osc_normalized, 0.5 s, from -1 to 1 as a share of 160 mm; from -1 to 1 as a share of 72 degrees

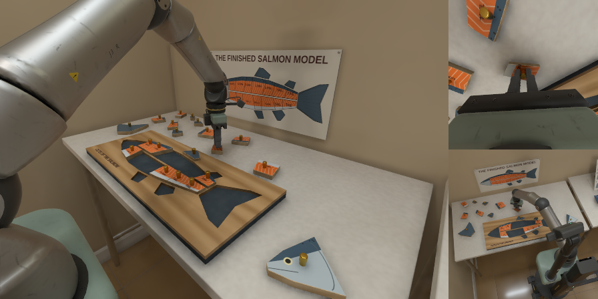R 627 252 851, 0 0 -100, -53 -85 0, 12. Base. Camera 108 -300 1172, 64 64 -42, 70 -71 -2

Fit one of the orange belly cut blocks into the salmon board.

[-0.049, 0.023, 0.316, 0.000, -0.001, 0.063, 1.00, 0.000, 0.000, 0.000]
